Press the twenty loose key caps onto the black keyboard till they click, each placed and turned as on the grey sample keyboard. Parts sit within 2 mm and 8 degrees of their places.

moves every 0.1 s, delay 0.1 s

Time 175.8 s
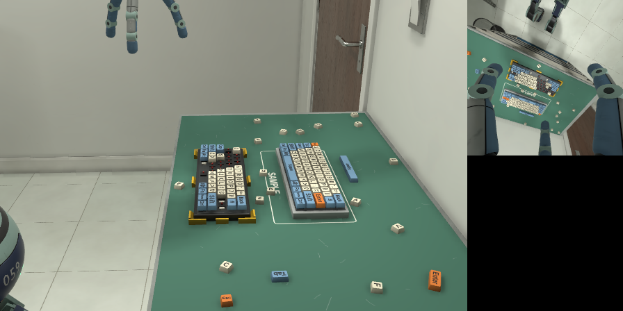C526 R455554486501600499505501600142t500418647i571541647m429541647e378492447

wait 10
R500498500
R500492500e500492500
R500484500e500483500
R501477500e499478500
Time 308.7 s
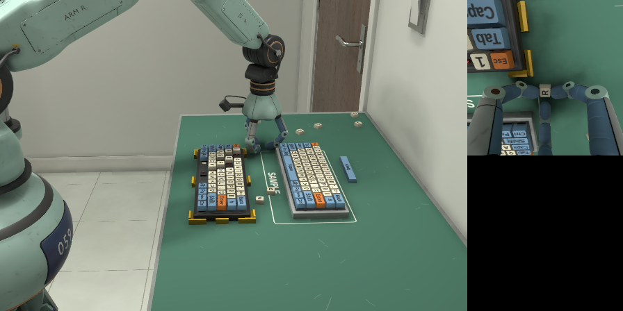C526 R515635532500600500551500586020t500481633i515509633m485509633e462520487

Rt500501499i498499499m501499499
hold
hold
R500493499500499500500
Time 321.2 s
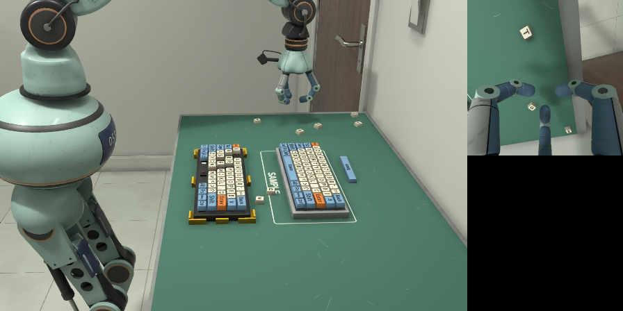C526 R541621578499600500574500567036t500474633i523513633m478513633e471511563

R534512476500540500500
R526513482499531499500
R514508490499517499500
R504503497500505499500
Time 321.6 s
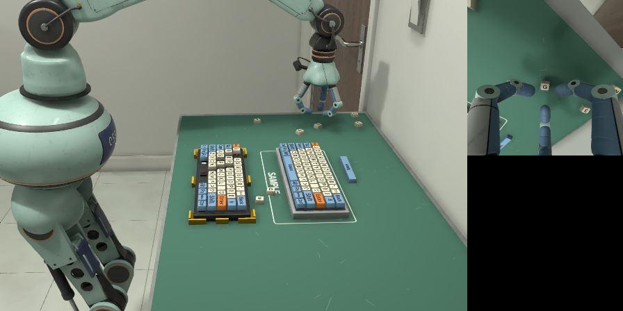C526 R557626567499600500599501511035t500474633i522513632m478513633e479526557

hold
hold
hold
hold
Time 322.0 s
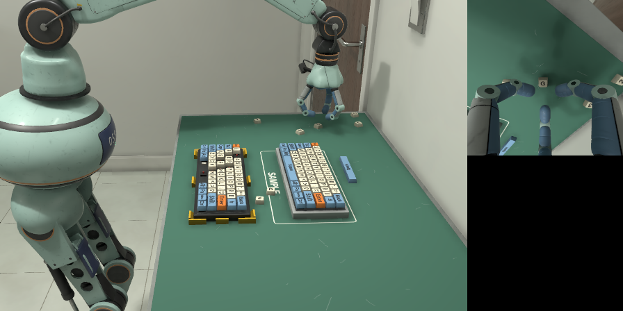C526 R558627566500600500600500506035t500474633i522513632m478513633e479528557

R500500501
hold
hold
hold
R499512497t500510500i496498500m504498500
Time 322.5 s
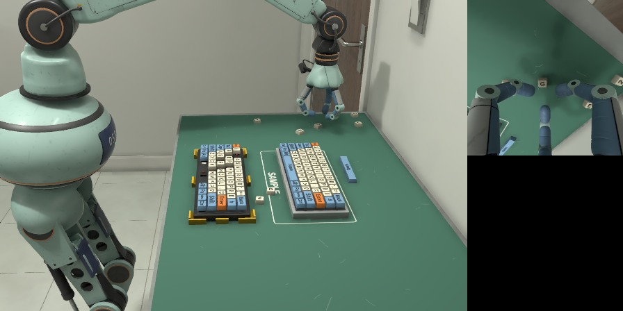C526 R558627566500600500600500506035t500474633i522513632m478513633e479527557

R498523495
R499521496t500504500i496498500m504498500
R500512499t500502500i496497500m504497500
R500505500i496497500m504497500
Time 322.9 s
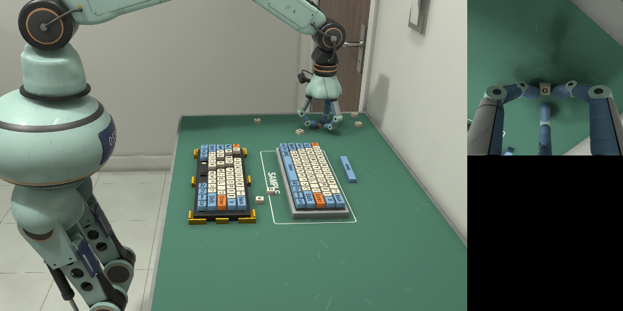C526 R557634565500600500600500507024t500482633i518511633m482511633e481531557

Rt500498500i499500500m501500500
Rt500499499i499499499m501500499
Rt500501499i498499499m501499499
hold
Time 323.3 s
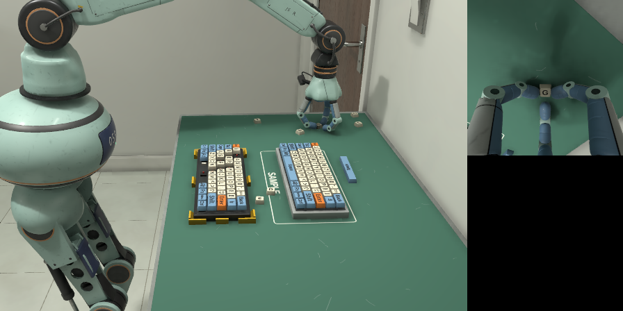C526 R557635565500600500600500507021t500481632i516509632m484509632e481532557

Rt500500501i500500501m502499500
Rt500500499i499499500m501500500
Ri499499499
Rt500501500
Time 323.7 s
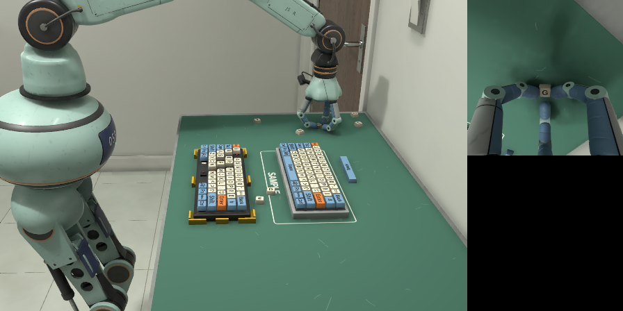C526 R557635565500600500600500507019t500482632i515509633m486508632e481532557

hold
hold
R498493498500501500500
R495486495500504500500t500501499
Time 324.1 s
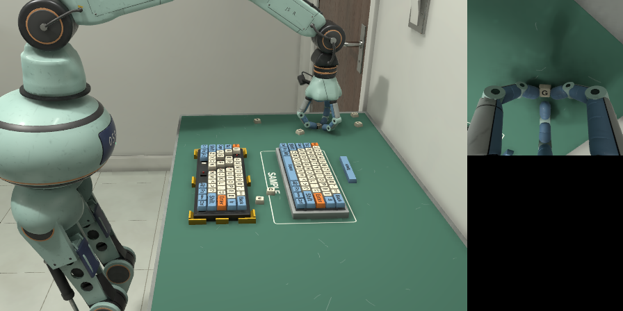C526 R557635565500600500600500506019t500482633i515509632m486508632e481532557

R487482485500512500500
R476483475500521501500
R468484466500529501500
R462487459500534501500
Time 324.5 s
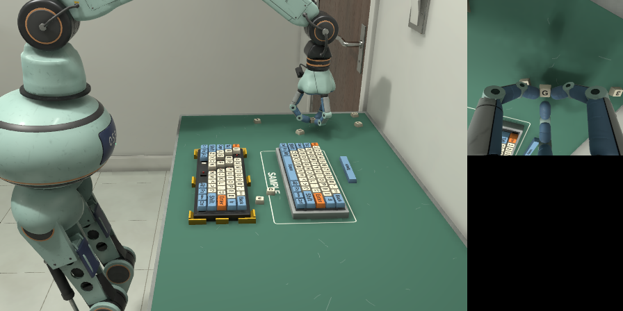C526 R550627557500600500599500483019t500482632i515509632m486508632e477520553

R459490456500537500500
R458492456499537501500
R458494456499537501500
R458496455500538501500
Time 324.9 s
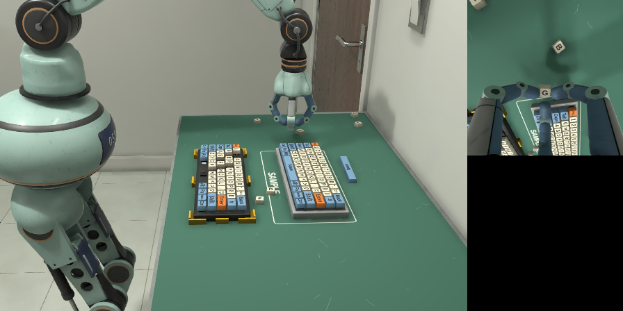C526 R531623538500600500575500433019t500482632i515509632m486508632e468504544

R458497455500537501500
R458498456500537501500
R458499456500537501500
R459500456499537501500
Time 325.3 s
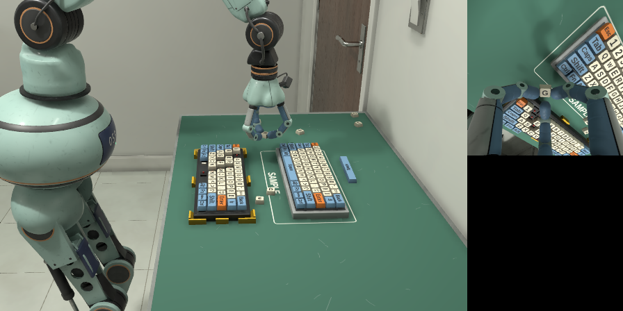C526 R512622518501600501526500403019t500482632i515509632m486508632e459494534

R459502456499537501500
R459504457500536501500
R466507464500531501500
R475509473499523501500
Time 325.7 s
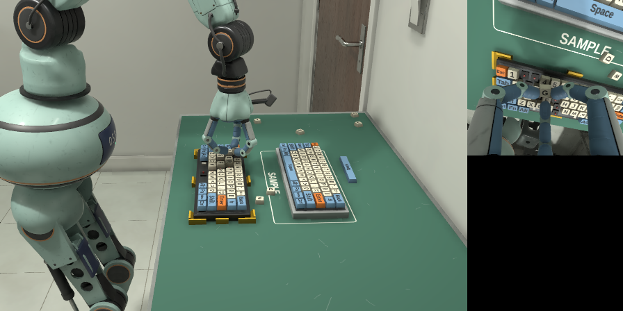C526 R494623499500600501471501404019t500482632i515509632m486508632e451489523

R487506486499512501500
hold
R500500500
hold
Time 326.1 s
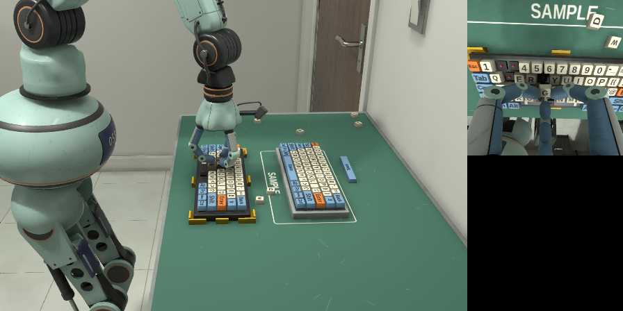C526 R489625494500600500456500410019t500482632i515509632m486508632e449489519

hold
hold
R499501500
R497501500500501500500
R497502500500502500500
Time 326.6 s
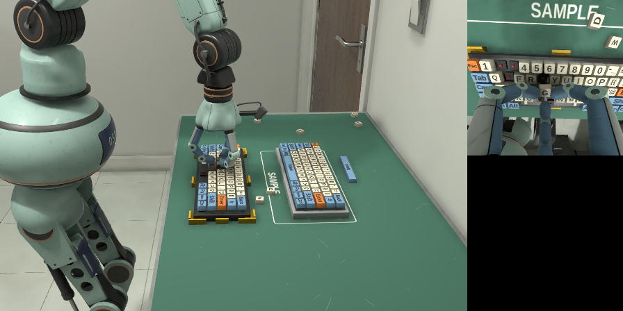C526 R489625494500600500456500410019t500482632i515509632m486508632e449490519

R497502499
R498504499500501500500
R499505500
R500504500
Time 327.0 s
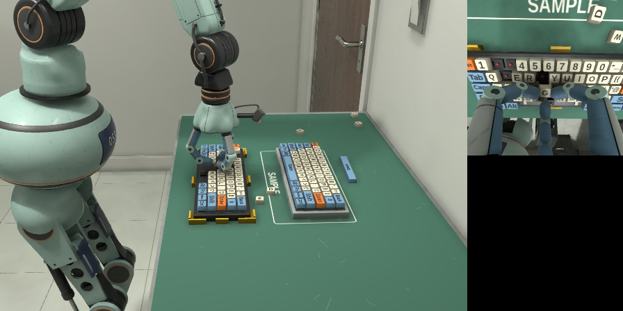C526 R488627494500600500454500411019t500482632i515509632m486508632e449490518

R500502500
hold
hold
Ri499499500
Ri500499500
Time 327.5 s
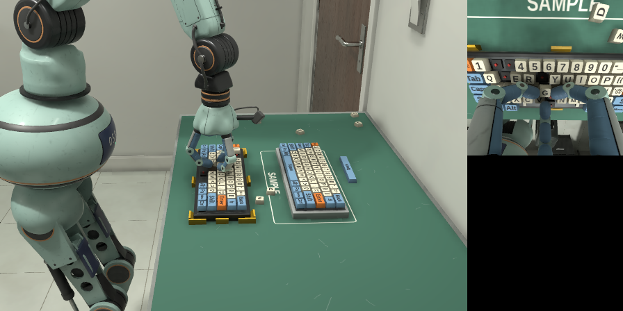C526 R488628494500600500454500411019t500482632i515509632m486508632e450491518

Rt500499500i501501500m499501500
R500498500t500498500i502501500m498501500
R500496500
Ri501500500m498501500
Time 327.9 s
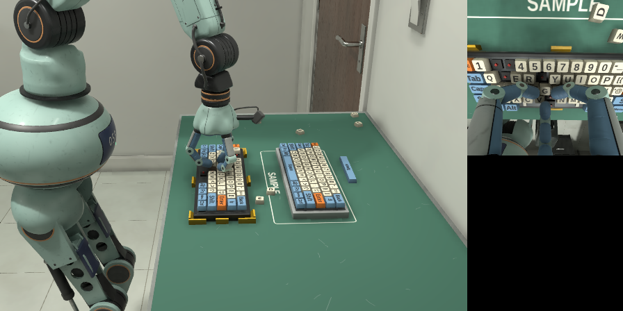C526 R488627494500600500454500411021t500481632i516510632m485509632e450490518

hold
hold
R501500500t500505500i496497500m504498501
R503499500
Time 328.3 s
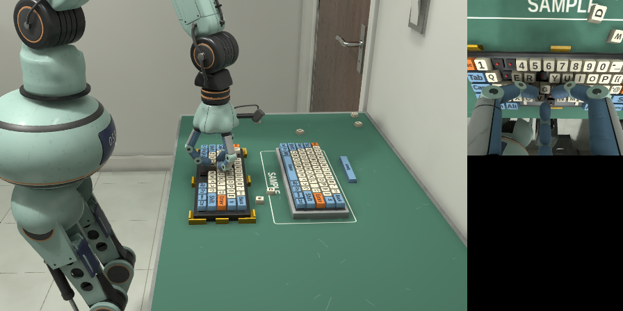C526 R488627494500600500454500411023t500480632i517510633m483510632e449490518

R504499501t500505500i496497500
R504500501t500504500i495498500m505497500
R503500500t500504500i495498500m505497500
R502500500t500504501i495498500m505497500
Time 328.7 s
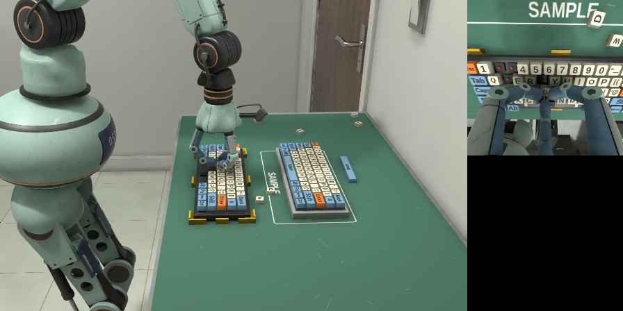C526 R489626494500600500454500411011t500487632i512507633m488507633e450490518

R502500501t500504501i496497500m505497500
Rt500505500i496497500m505497500
R501502500t500505500i496497500m504497500
R500505500t500502499i498499499m503498498
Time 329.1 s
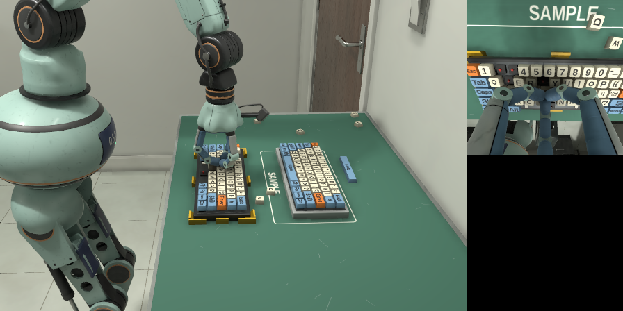C526 R490626494500600500454500411000t500492633i507504633m493504634e450490519

R500508500t500503498i496498497m505497497
R500510500t500505497i494497496m506496496
R500510500t500507495i490495493m510494493
R500509500500500500500t500509495i489494492m511493492
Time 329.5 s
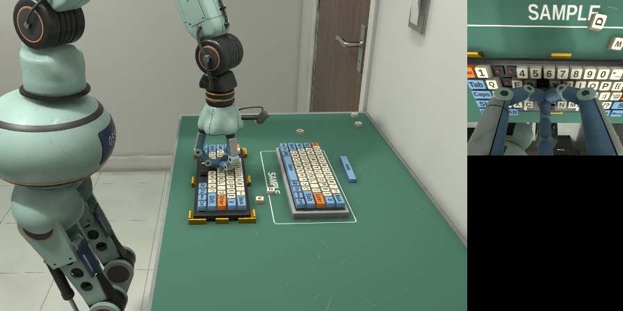C526 R490628494500600500454500411000t500492633i507504633m494504633e451491518

hold
hold
R502497503t500507496i491495494m510494494
R506488507500498500500t500501498i497498497m504497497
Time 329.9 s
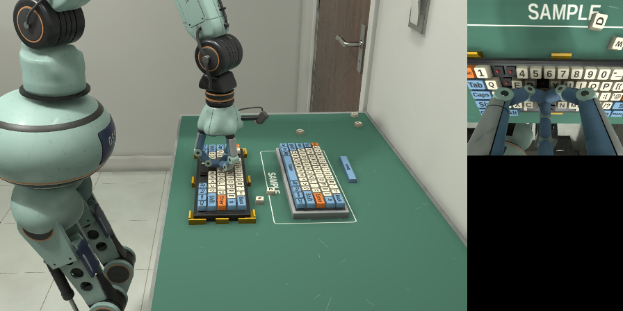C526 R490628494500600500454500411000t500493632i506503632m495504632e451492518

R514485518500496500500t500489501i508505499m492504499
R522488529500494500500t500482501i515509500m484509500
R529493538500491500500t500483502i515509501m484509501
R534496543500490500500t500490500
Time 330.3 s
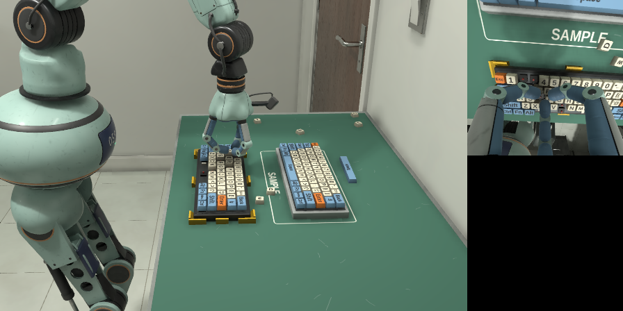C526 R498623504500600499461500408020t500480633i515509631m485508632e451489524

R535498544501490500500i505503501
R534499544501490500500
R534500545500490499500
R534501545500490499500
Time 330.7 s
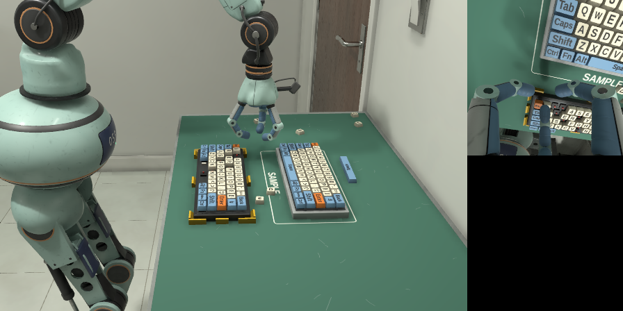C526 R513622523499600499476499403036t500474633i522513632m478513633e457492534

R535502545501490500500
R534503544501491500500
R534505544501491499500
R533507543501490499500
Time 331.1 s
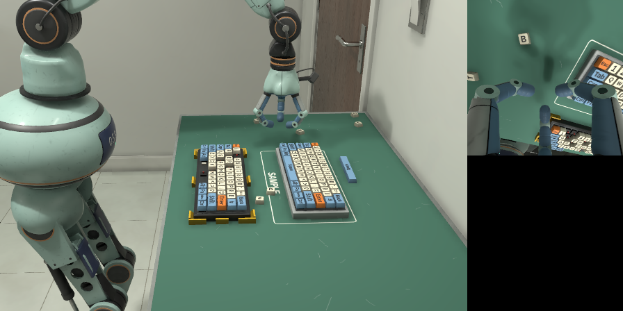C526 R529623543500600499490499400036t500474633i522513632m478513633e465499544

R527509536500492500500
R520510526500494500500
R511507514
hold
